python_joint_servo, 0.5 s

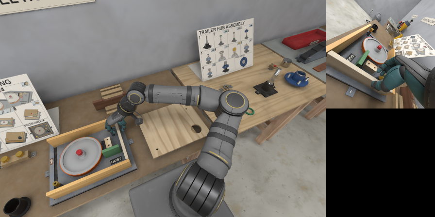R joints 60 79 95 120 -65 54 -22, 409 154 903, 0 0 -100, 21 98 0, 26, tips 13 20 104, 17 58 105, 3 59 105. Torso joints 518. Base. Camera 9 127 1484, 57 -26 -78, -41 -91 0
arm.servo_j([1.054, 1.383, 1.654, 2.099, -1.137, 0.937, -0.388])
arm.gripper.move(0.026)
arm.move_thumb(0.013, 0.020, 0.104)
arm.move_index(0.017, 0.058, 0.105)
arm.move_middle(0.003, 0.059, 0.105)
torso.move(0.518)
base.move(0.000, 0.000, 0.000)

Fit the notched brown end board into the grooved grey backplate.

arm.servo_j([0.981, 1.211, 1.600, 1.962, -1.261, 0.819, 0.061])
arm.move_thumb(0.012, 0.020, 0.104)
